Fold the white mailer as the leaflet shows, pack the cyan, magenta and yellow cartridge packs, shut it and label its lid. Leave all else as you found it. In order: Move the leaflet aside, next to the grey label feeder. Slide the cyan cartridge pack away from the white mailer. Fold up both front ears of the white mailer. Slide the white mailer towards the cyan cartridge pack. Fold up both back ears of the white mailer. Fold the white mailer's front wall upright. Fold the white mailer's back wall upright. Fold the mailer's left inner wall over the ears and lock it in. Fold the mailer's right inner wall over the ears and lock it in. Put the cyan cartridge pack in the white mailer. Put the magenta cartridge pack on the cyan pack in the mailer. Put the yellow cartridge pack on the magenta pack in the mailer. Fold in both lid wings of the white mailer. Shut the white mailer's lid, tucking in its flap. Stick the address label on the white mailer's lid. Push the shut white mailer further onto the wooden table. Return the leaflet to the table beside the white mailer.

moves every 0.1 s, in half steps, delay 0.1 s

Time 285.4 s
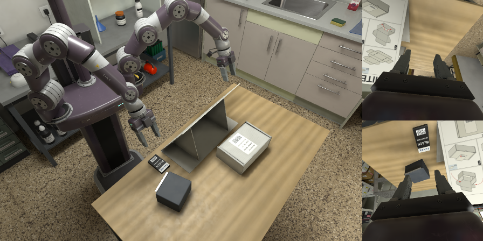C548 R464699398529592473568500574060e399597420 L561701503528592474568500574059e490605502

done
